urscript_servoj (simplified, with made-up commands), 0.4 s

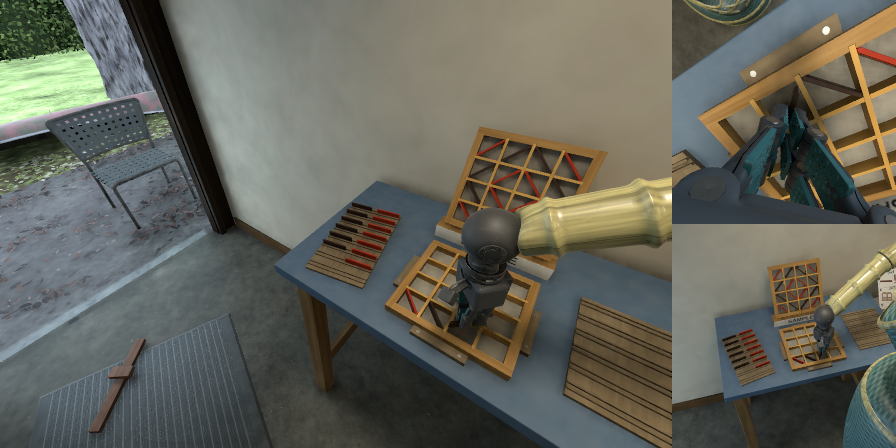R joints 135 45 41 137 97 67 -27, 544 -251 65, 3 -11 -99, 97 25 1, 5. Torso joints 593. Base. Camera 172 -47 608, 76 13 -64, 14 -99 -4
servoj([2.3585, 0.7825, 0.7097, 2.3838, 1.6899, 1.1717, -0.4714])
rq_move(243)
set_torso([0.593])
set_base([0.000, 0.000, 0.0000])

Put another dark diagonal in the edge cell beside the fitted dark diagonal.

servoj([2.3587, 0.7933, 0.7010, 2.3892, 1.6830, 1.1720, -0.4815])
rq_move(255)
set_base([0.000, 0.000, -0.0005])
